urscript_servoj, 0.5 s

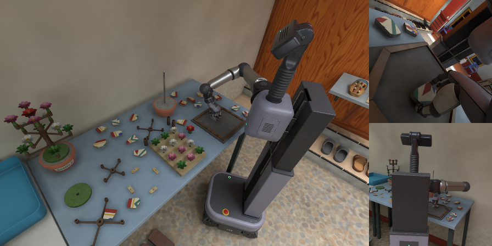R joints 79 73 84 120 -67 -90 -112, 294 -197 26, 2 0 -100, -91 41 -1, 33, tips 13 9 105, 12 72 105, 5 38 53, -9 36 47. Torso joints 724. Base. Camera 282 779 867, 15 -70 -69, -97 -26 5
servoj([1.3711, 1.2787, 1.4742, 2.1009, -1.1674, -1.5622, -1.9464])
rq_move(150)
set_thumb([0.013, 0.009, 0.105])
set_index([0.012, 0.072, 0.105])
set_middle([0.005, 0.038, 0.053])
set_ring([-0.009, 0.036, 0.047])
set_torso([0.724])
set_base([0.000, 0.000, 0.0000])

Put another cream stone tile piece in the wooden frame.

servoj([1.4139, 1.3224, 1.5735, 1.9622, -1.0437, -1.5801, -1.8089])
rq_move(132)
set_thumb([0.013, 0.004, 0.105])
set_index([0.012, 0.075, 0.105])
set_middle([0.005, 0.036, 0.060])
set_ring([-0.009, 0.034, 0.054])
